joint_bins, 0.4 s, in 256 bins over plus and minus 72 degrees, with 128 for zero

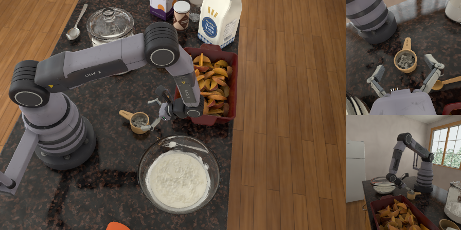R joints -14 66 99 13 69 4, 265 111 83, -82 1 -57, 2 100 0, 92. Camera 425 -421 973, -6 53 -85, 99 16 3

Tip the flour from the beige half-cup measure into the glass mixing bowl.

126 137 129 130 118 125 255
